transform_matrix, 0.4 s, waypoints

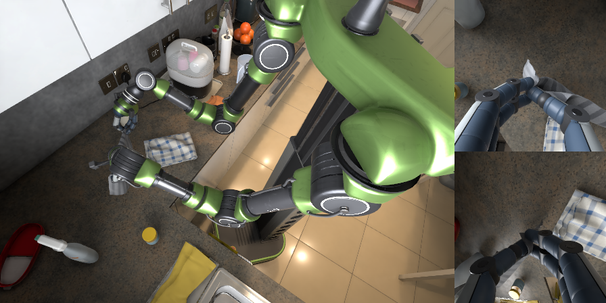R 604 -275 1137, 28 13 -95, -81 -50 -31, 0, tips 0 -5 145, 12 1 146, -12 2 147. L 630 -71 1137, 37 -5 -93, 17 -98 12, 0, tips 0 4 144, 12 -4 147, -12 -4 146. Base. Camera 381 358 1903, -18 -51 -84, -97 21 9
right matrix: 0.519 -0.808 0.278 0.604 -0.854 -0.503 0.131 -0.275 0.034 -0.306 -0.951 1.137; gripper: 0.000; thumb: 0.000 -0.005 0.145; index: 0.012 0.001 0.146; middle: -0.012 0.002 0.147
left matrix: 0.914 0.169 0.369 0.630 0.200 -0.978 -0.049 -0.071 0.353 0.119 -0.928 1.137; gripper: 0.000; thumb: 0.000 0.004 0.144; index: 0.012 -0.004 0.147; middle: -0.012 -0.004 0.146
base: 0.000 0.000 0.000

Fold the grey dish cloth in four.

right matrix: 0.520 -0.808 0.278 0.604 -0.854 -0.504 0.131 -0.275 0.034 -0.306 -0.952 1.137; thumb: 0.000 0.023 0.126; index: 0.012 -0.021 0.134; middle: -0.012 -0.023 0.133
left matrix: 0.914 0.168 0.369 0.630 0.199 -0.979 -0.049 -0.070 0.353 0.118 -0.928 1.137; thumb: 0.000 -0.023 0.127; index: 0.012 0.020 0.133; middle: -0.012 0.017 0.134
